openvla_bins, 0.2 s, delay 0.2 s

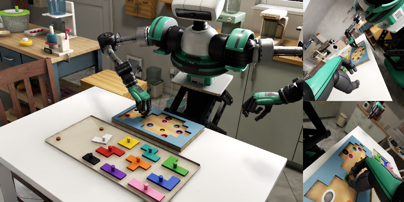R -40 51 1404, -3 89 46, 81 29 -50, 12, tips 15 32 124, 23 58 125, 6 59 125, -10 41 63, -22 39 57. L 396 57 1166, -29 80 53, 88 44 -18, 26, tips 15 -26 124, 23 -67 125, 6 -67 125, -10 -40 67, -21 -39 60. Base. Camera 737, 3 -89 -46

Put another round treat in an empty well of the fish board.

128 132 130 128 128 128 23 128 127 128 128 128 128 128 128 128 128 128 128 128 128 127 128 128 128 128 128 128 69 128 128 128 128 128 128 128 128 128 128 128 128 128 128 128 128 128 128
